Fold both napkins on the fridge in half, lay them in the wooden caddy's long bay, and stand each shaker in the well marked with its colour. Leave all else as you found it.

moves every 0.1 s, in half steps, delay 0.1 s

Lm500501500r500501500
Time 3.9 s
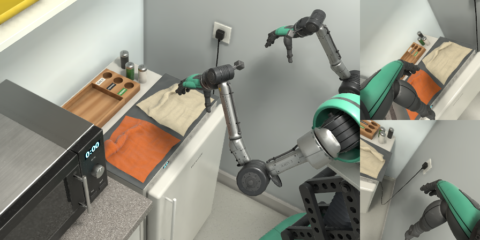C546 R604772607500600500437500578096t515488623i521606624m504606625r487607622l472604602e676787579 L524773539499600500562500422096t515512623i521394624m504394625r487393622l472396602e567782464

L509500504t500496501i500505501m500505500r500505500l500503502
L522500511500502500500
L542500523t500496501m500504500r500504500l500503502
L567498534502504500500t500494501i500502500m500501500
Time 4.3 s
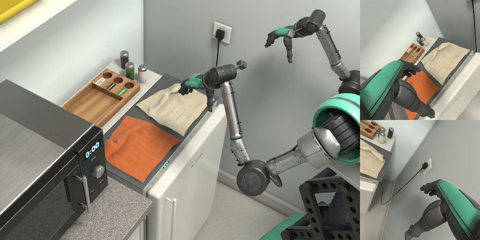C546 R604772607500600500437500578096t515488623i521606624m504606625r487607622l472604602e676787579 L527774540499600500562500421095t515508624i521399625m504398625r487398622l472398604e567782464

L584498541502506500500t500499500i500501500m500501500
L591498545502506500500
L593498547500506500500i500499500e499500524
L595500547500506500500e494492521
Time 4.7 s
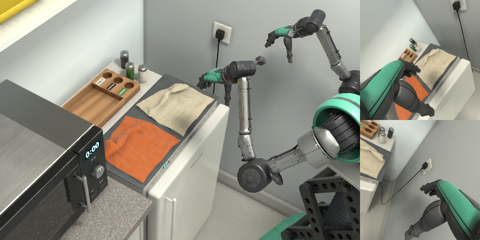C546 R604772608500600500437500578096t515488623i521606624m504606625r487607622l472604602e676787579 L544773549499600501559502419092t515506624i521400625m504399625r488399622l472399604e569785469

L593500547500506500500e485484522
L595500547502508500500e488486530
L591500547502508500500e494492540
L587500544502506498500e493486544
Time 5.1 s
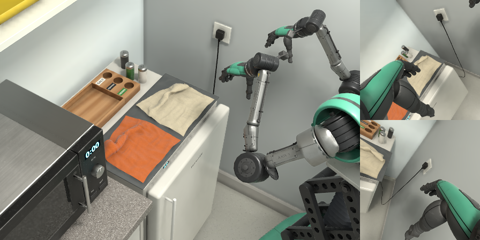C546 R604772607500600500437500578096t515488623i521606624m504606625r487607622l472604602e676787579 L564774559498600501555502417092t515507624i521399625m504399625r488399622l472399604e567782474

L572500537502504498500e495488538
L552500525
L528500514500502500500
hold
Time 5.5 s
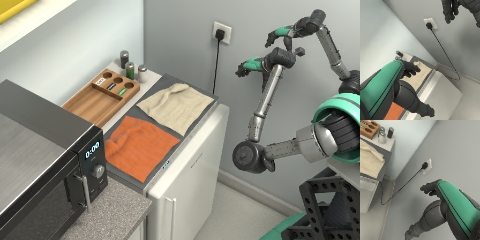C546 R604772608500600500437500578096t515488623i521606624m504606625r487607622l472604602e676787579 L577774566498600502553503415092t515507624i521399625m504399625r488399622l472399604e566781482

L502498500
hold
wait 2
B501501501
B504505505
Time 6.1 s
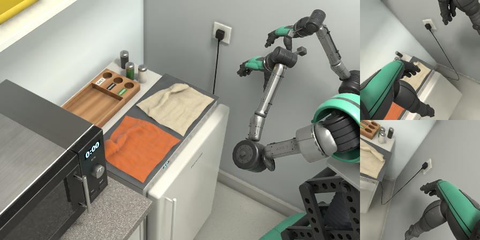C546 R604772608500600500437500578096t515488623i521606624m504606625r487607622l472604602e676787579 L578773566498600502553503415092t515507624i521399625m504399625r488399622l472399604e567781483

B509514513
L494502499 B516524523
B523534532
B528542540
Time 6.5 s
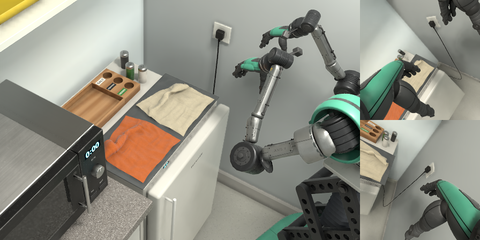C546 R596772605499600500435499576096t515488623i521606624m504606625r487607622l472604602e667787579 L571773563497600502556503417092t515507624i521399625m504399625r488399622l472399604e561781479

B531549546
B534554550
B536557553
B537558554
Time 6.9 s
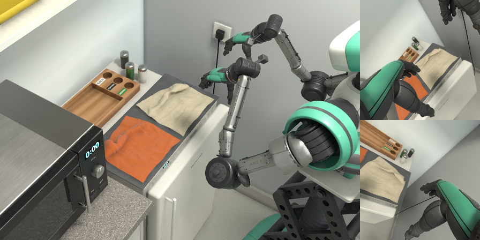C546 R559772592500600500425500567096t515488623i521606624m504606625r487607622l472604602e634787575 L539774546497600501566503425092t515507624i521399625m504399625r488399622l472399604e542781463

B536558554
B535556552
B532551548
B529545543
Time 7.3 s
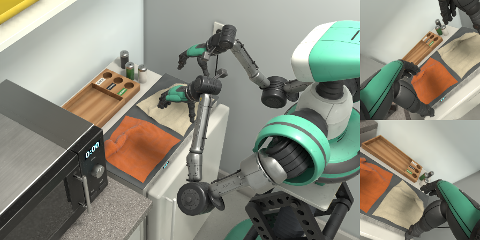C546 R517772569500600500416500554096t515488623i521606624m504606625r487607622l472604602e594787564 L505774521497600501577503436092t515507624i521399625m504399625r488399622l472399604e521781439

B524538536
B519529528
B513519519
B507510510
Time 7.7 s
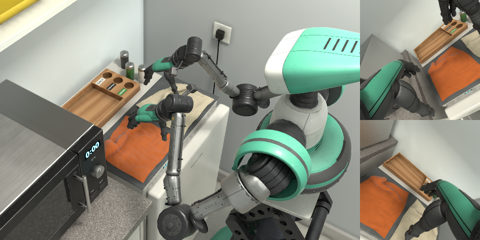C546 R491772549500600501411500545096t515488623i521606624m504606625r487607622l472604602e569787554 L484774501498600501583503444092t515507624i521399625m504399625r488399622l472399604e510781421

hold
hold
hold
hold
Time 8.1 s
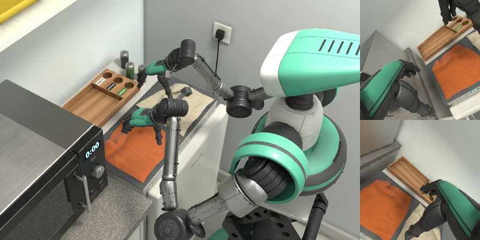C546 R488772547500600500410500543096t515488623i521606624m504606625r487607622l472604602e565787552 L482774498497600501584503446092t515507624i521399625m504399625r488399622l472399604e508781418

R496500497
hold
hold
hold
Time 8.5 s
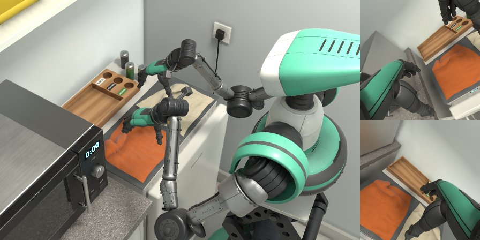C546 R488772547500600500410500543096t515488623i521606624m504606625r487607622l472604602e565787552 L482774498497600501584503446092t515507624i521399625m504399625r488399622l472399604e508781418

hold
hold
hold
Re496504501 Le495504503
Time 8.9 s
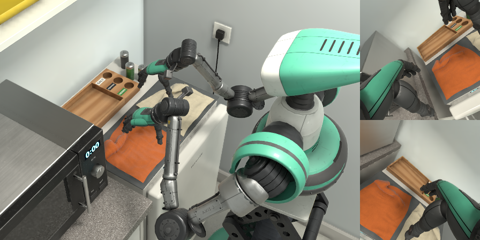C546 R488772547500600500410500543096t515488623i521606624m504606625r487607622l472604602e565787552 L482774498497600501584503446092t515507624i521399625m504399625r488399622l472399604e508781418

R500498500 L500498500
Re491506506 Le492510509
Re493492544 Le492510511
Re494484568 Le489514512
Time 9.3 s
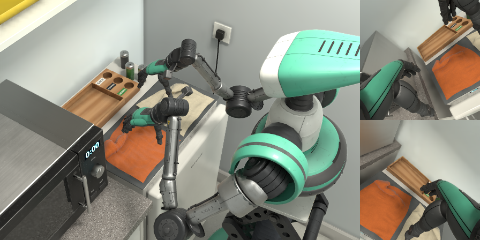C546 R488772547499600500410499543096t515488623i521606624m504606625r487607622l472604602e564787552 L482773498497600501584503446092t515507624i521399625m504399625r488399622l472399604e507781419

Re496478571 Le487512512
Re494480560 Le487512514
Re494480552 Le487514516
Re493482545 Le485514515
